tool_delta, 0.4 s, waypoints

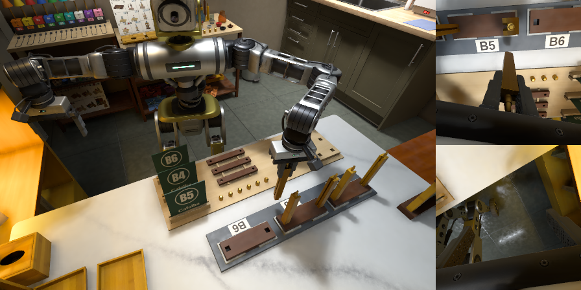R -495 479 533, 0 100 0, -99 0 -16, 110. L 195 546 423, 0 100 1, -99 0 -13, 19. Base. Camera 1512, -1 71 71, 100 1 0

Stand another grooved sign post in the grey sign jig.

R500500500 L574547513500501471481 B500500500
